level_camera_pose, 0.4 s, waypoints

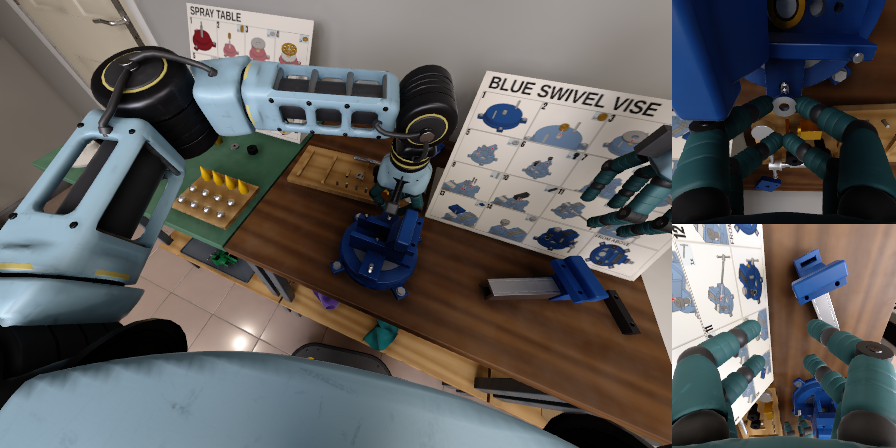R 408 268 203, 0 100 0, -40 0 -92, 39, tips 19 -27 131, 19 27 131, -19 26 131, -19 -26 131. L 123 361 300, 9 98 18, -92 1 39, 16, tips 18 16 130, 19 -16 131, -19 -8 128, -19 6 127. Base. Camera 448, 0 83 56, 100 0 0
R602567301500600500460500408039t500500500i500500500m500500500r500500500 L531590325509598518408501539016t500500500i500500500m500500500r500500500 B500500500

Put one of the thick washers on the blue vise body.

L531592325510597521408501539001t500493498i500514495m500502499r500497499
